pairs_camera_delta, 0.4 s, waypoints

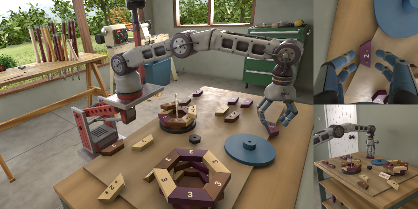R 443 58 742, 8 90 44, -97 -4 24, 48, tips 18 -32 146, 18 32 146, -18 32 146, -18 -32 147. Base. Camera 472, -8 -90 -43

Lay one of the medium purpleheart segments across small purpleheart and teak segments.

position x=+3 y=+7 z=+2 rotation rx=-0.1 ry=+0.1 rz=-0.3 grip=-1 thumb thumb_x=+0 thumb_y=+0 thumb_z=+0 index index_x=+0 index_y=+0 index_z=+0 middle middle_x=+0 middle_y=+0 middle_z=+0 ring ring_x=+0 ring_y=+1 ring_z=+0 | base forward=+0 left=+0 turn_left=+0.0
